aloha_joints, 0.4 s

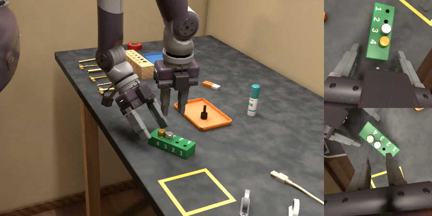R joints -18 62 -4 94 15 26 93, 493 -20 131, 1 13 -99, 100 3 1, 32. L joints -6 52 50 78 -42 -42 0, 464 42 37, 44 -50 -75, -75 -66 0, 72. Torso joints 873. Camera 235 -860 583, 23 86 -46, 97 -24 4
[-0.113, 0.916, 0.868, 1.365, -0.735, -0.735, -0.008, 0.77, -0.318, 1.076, -0.063, 1.639, 0.267, 0.453, 1.625, 0.34, 0.873]

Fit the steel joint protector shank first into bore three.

[-0.020, 0.627, 0.914, 1.634, -0.810, -0.751, -0.034, 0.77, -0.311, 0.986, -0.080, 1.678, 0.232, 0.527, 1.656, 0.34, 0.873]
